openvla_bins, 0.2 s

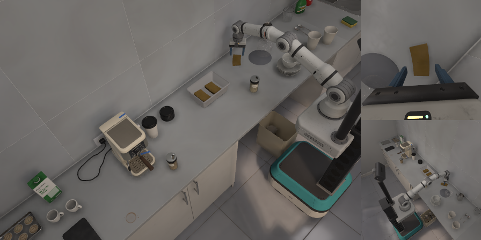R 405 -477 2143, 11 60 79, -98 -6 18, 74. Base. Camera 1534, -11 -59 -80

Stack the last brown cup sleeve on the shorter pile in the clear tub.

129 132 136 128 128 128 171 128 128 128
